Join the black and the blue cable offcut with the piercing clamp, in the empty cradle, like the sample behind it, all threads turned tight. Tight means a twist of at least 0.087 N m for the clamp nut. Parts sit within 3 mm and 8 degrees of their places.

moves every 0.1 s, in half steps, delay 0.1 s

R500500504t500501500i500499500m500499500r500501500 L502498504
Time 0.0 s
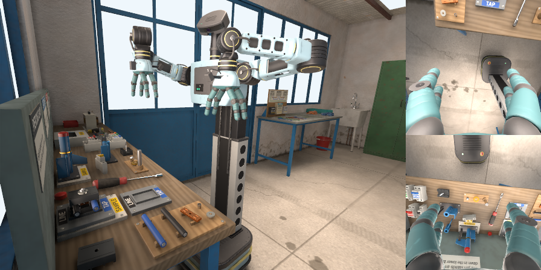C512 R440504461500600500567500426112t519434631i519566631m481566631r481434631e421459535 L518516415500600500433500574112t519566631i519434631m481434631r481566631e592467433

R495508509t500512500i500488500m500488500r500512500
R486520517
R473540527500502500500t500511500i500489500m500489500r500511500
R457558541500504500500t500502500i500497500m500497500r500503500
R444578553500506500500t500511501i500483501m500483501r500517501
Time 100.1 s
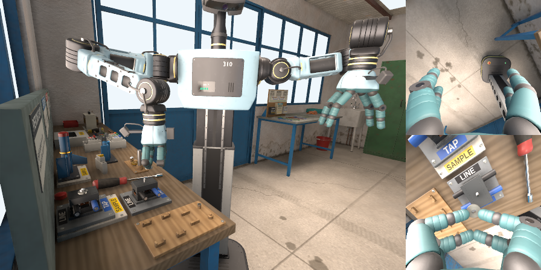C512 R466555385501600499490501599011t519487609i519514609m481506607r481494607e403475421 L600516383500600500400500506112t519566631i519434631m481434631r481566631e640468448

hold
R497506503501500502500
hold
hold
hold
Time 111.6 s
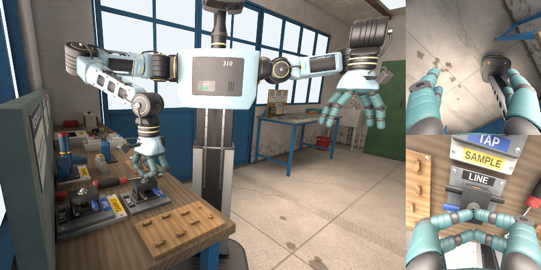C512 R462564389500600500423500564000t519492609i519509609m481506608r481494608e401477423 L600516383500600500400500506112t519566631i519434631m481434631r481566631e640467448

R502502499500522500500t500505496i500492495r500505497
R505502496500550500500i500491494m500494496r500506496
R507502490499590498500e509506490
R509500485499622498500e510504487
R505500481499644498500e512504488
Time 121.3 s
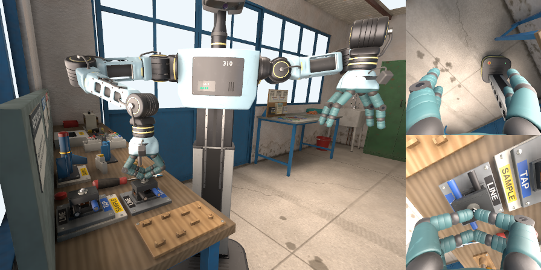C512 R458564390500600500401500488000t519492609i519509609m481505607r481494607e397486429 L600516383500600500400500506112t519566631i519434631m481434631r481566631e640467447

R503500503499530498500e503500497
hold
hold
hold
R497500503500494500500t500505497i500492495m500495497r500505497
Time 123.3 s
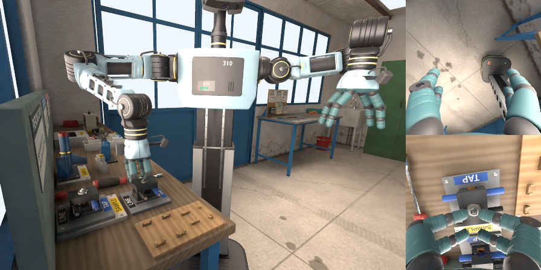C512 R455565383500600500557500418013t519485609i519515609m481514609r481485609e398482427 L600516383500600500400500506112t519566631i519434631m481434631r481566631e640467447

R525498491500334500500e517494475
R524498496498334501500e519490474
R525500502498334501500e516488478
R524500509500334500500e515488480
R522500515500334500500
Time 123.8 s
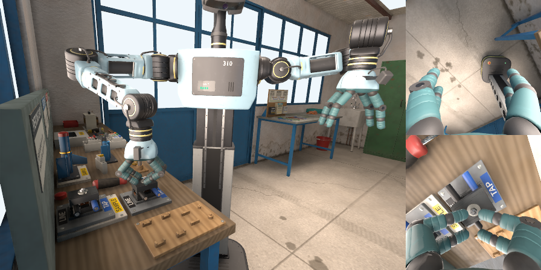C512 R459564381500600500599500515013t519485609i519515609m481514609r481485609e401481422 L600516383500600500400500506112t519566631i519434631m481434631r481566631e640467448

R520500520500334500500
R514498522498334501500
R509498525498334501500e503490497
R503498527500334500500e498486501
R499500527500342500500
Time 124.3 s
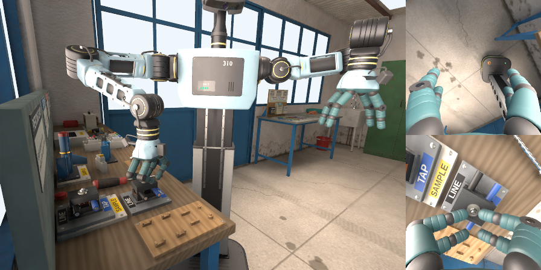C512 R463564384500600500529500596013t519485609i519515609m481514609r481485609e403479421 L600516383500600500400500506112t519566631i519434631m481434631r481566631e640467447

R498500521500384500500
R499500513500432500500
R499500507
hold
hold
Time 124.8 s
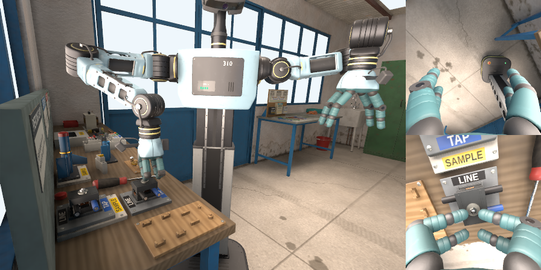C512 R463564387500600500458500591013t519485609i519515609m481514609r481485609e402478422 L600516383500600500400500506112t519566631i519434631m481434631r481566631e640467448

hold
R499500503500502500500t500505500i500495500m500495500r500505500
R499500503500506500500
R500500500500512500500t500505500i500495500r500505500
R501498497500522500500t500505500i500495500m500495500r500505500
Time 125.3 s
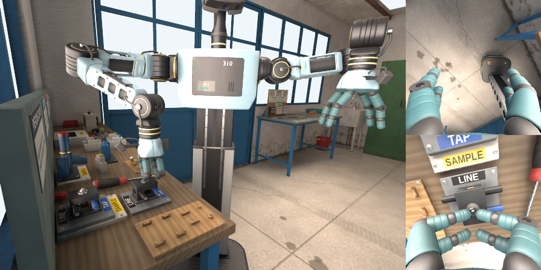C512 R463565387500600500458500591005t519490609i519511609m481510609r481489609e402478422 L600516383500600500400500506112t519566631i519434631m481434631r481566631e640467448

R501498493500550500500t500501500i500495500m500495500r500505500
R501500488500580500500t500499500i500501500m500495500r500505500
R499500483500614500500t500502498i500498498m500499498r500502498e506508493
R496500480500640500500t500505497i500495496m500496496r500504496e506504493
R491500480500656500500t500507495i500490493m500492493r500508492
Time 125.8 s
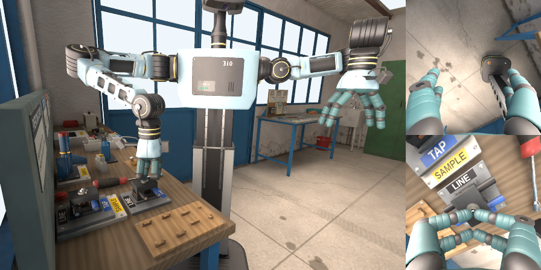C512 R464564385500600500503500600002t519491609i519509609m481507609r481493609e403479421 L600516383500600500400500506112t519566631i519434631m481434631r481566631e640467448

R487500480500662500500
R482500484498664501500
R477500488498666501500r500507495e491508510
R474500492498666501500e489506514
R472500497499666498500e488504516
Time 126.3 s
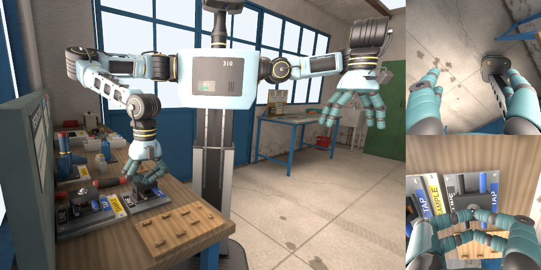C512 R461564381500600500590500543001t519491609i519509609m481505607r481494607e402481421 L600516383500600500400500506112t519566631i519434631m481434631r481566631e640467448

R473500503499666498500e486508519
R474500509499666498500e484506522
R476500515500666500500e485510522
R478500520500666500500e484510524
R484500524500666500500e487508521
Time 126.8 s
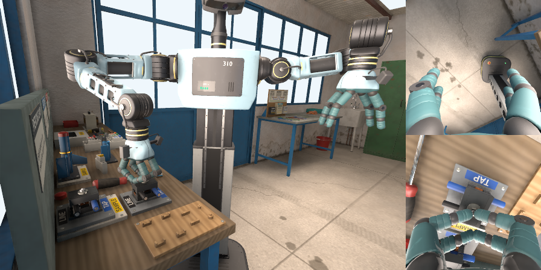C512 R456564382501600500578499437001t519491609i519509609m481505607r481494608e399482425 L599516383500600500400500506112t519566631i519434631m481434631r481566631e640467448

R488500527500666500500e487506521
R495502528500666500500e488506518
R499502529500666500500e491508515
R506500528500666500500e494510511
R511500526500666500500e495512509
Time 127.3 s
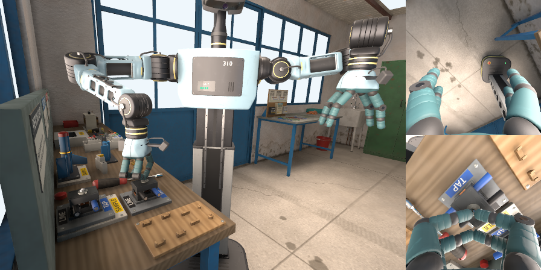C512 R454564386500600499477500403001t519492609i519509609m481505607r481494608e397483429 L600516383500600500400500506112t519566631i519434631m481434631r481566631e640467448

R516500521500666500500e499514503
R519500518500666500500e503512497
R523500514499666498500e509512490
R524500509499658498500
R518500505499616498500
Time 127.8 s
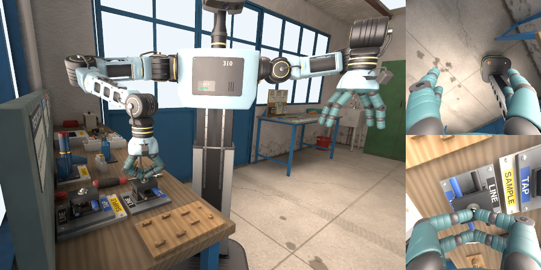C512 R458565390500600499402500478001t519492609i519509609m481505607r481494608e397485430 L600516383500600500400500506112t519566631i519434631m481434631r481566631e640467447

R510500502500568500500
R503500503500530500500
hold
hold
hold
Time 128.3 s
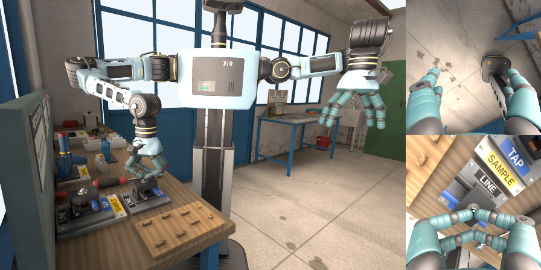C512 R460565390500600499402500518001t519492609i519509609m481505607r481494608e398487429 L600516383500600500400500506112t519566631i519434631m481434631r481566631e640467448

hold
R499500503500494500500t500505496i500492494m500495496r500505496
R497500503500482500500t500502499i500497498m500498499r500502499
R491500504500450500500t500499500i500501500m500501500r500499500
R486500502500416500500t500496500i500504500m500503500r500497500
R479500498500380500500t500494500i500506500m500505500r500495500e494488507
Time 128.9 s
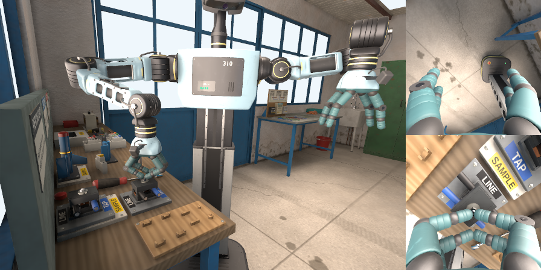C512 R459565390500600500400500504002t519491609i519509609m481507608r481493608e397487429 L600516383500600500400500506112t519566631i519434631m481434631r481566631e640467448

R478500494500356500500m500507500r500493500e492484508
R477500488500344500500m500506501r500494501e493482505
R478500485500338500500
R483500481500334500500m500502501
R489498479500334500500
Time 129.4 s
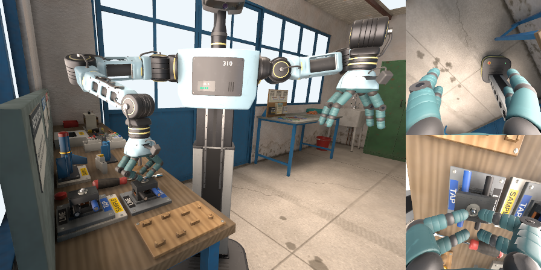C512 R455565388500600500441500420013t519486609i519515609m481514608r481486609e396484430 L600516383500600500400500506112t519566631i519434631m481434631r481566631e640467447

R494498476500334500500e510488483
R500498476500334500500
R506500478500334500500
R512498477498332501500
R516500482498334501500e518490472
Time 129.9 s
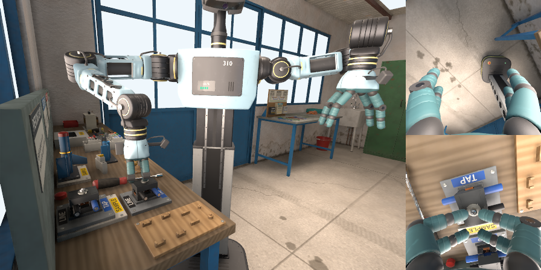C512 R455565383501600500547500412013t519485609i519515609m481514609r481486609e398482428 L600516383500600500400500506112t519566631i519434631m481434631r481566631e640467447

R520498487498334501500
R523498492500334500500
R525498498500334500500
R525500502500334500500e518494477
R524500509498334501500e515488480
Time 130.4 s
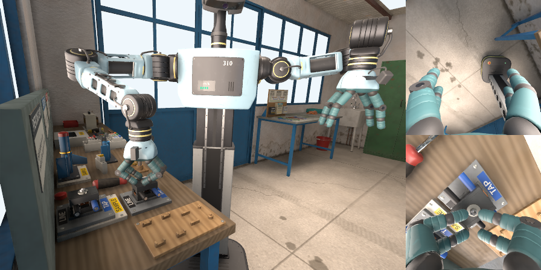C512 R459565381500600500600500504013t519485609i519515609m481514609r481486609e401481423 L600516383500600500400500506112t519566631i519434631m481434631r481566631e640467447

R522500515498334501500
R519498518498334501500
R514498522500334500500
R509498525500334500500
R504500529500334500500e498488501
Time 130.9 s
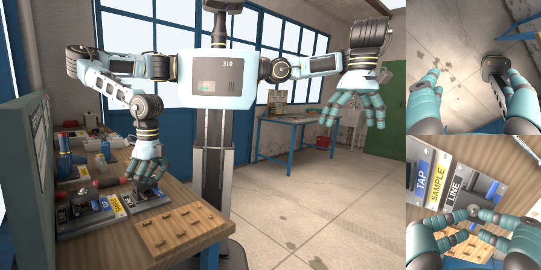C512 R463565384500600500540500592013t519485609i519515609m481514609r481486609e403479421 L600516383500600500400500506112t519566631i519434631m481434631r481566631e640467448

R499500527500342500500
R498500521500384500500
R499500512500432500500
hold
hold
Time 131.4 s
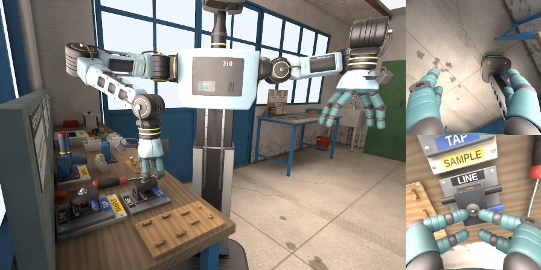C512 R463565387501600500459500591013t519485609i519515609m481514609r481486609e402478421 L600516383500600500400500506112t519566631i519434631m481434631r481566631e640467448

R499498503
hold
R499498503498496501500
R496498506498476501500
R495500509500456500500
R495500509500458500500
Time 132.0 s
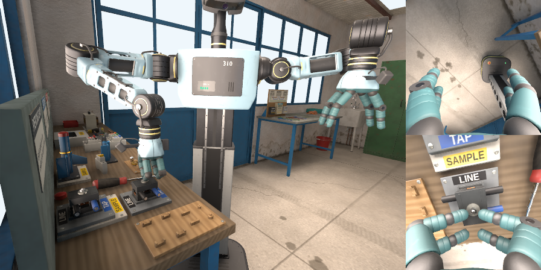C512 R463565387500600500454501589013t519485609i519515609m481514609r481486609e402478422 L600516383500600500400500506112t519566631i519434631m481434631r481566631e640467448

R496500506500472500500
hold
hold
hold
hold
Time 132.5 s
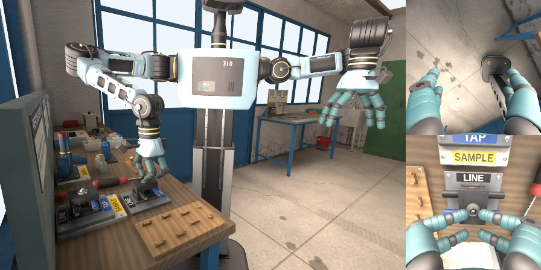C512 R463565388500600500438500579013t519485609i519515609m481514609r481486609e402478422 L600516383500600500400500506112t519566631i519434631m481434631r481566631e640467448

R501498502500502500500t500505500i500495500m500495500r500505500
R501498502500506500500
R500498500500512500500t500505500i500495500m500495500r500505500
R501500497500522500500t500505500i500495500m500495500r500505500
R502500495500550500500t500505500i500495500m500495500r500505500
R504500489500580500500t500504500i500495500m500495500r500505500e507502490
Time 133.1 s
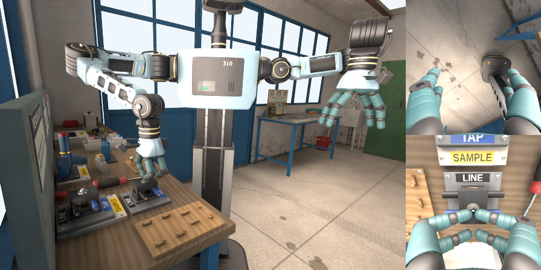C512 R463565388500600500443500582002t519492609i519509609m481509609r481491609e402478422 L600516383500600500400500506112t519566631i519434631m481434631r481566631e640467448

R503500486500612500500t500501499i500498498m500499499r500501499e510504489
R501502482499636498500t500503496i500494495m500496496r500504496e508508492
R497502479499650498500t500506494i500491492m500493493r500507493e503510497
R493502479499656498500m500492493r500508493e503508497
R487500480500658500500t500507495i500490493
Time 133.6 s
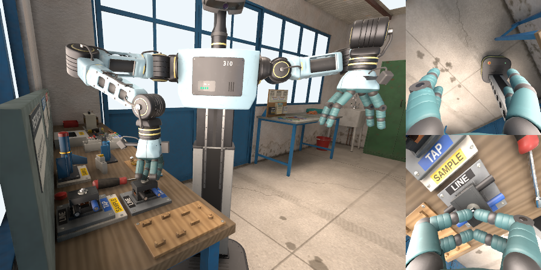C512 R464564385500600500511500599000t519492609i519508609m481506608r481494608e403479421 L600516383500600500400500506112t519566631i519434631m481434631r481566631e640467447

R484500483500658500500r500507495
R479500487500658500500
R476500491500660500500
R474500496499660498500e488508516
R473500503499660498500e486506519
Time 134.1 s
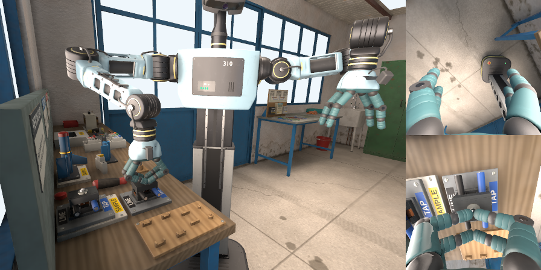C512 R461565381500600500592500538000t519492609i519508609m481505607r481494607e402481422 L600516383500600500400500506112t519566631i519434631m481434631r481566631e640467448

R473500508498658501500e485500520
R475500513500658500500
R479502518500658500500
R483502521500658500500
R487500525500658500500e487510521
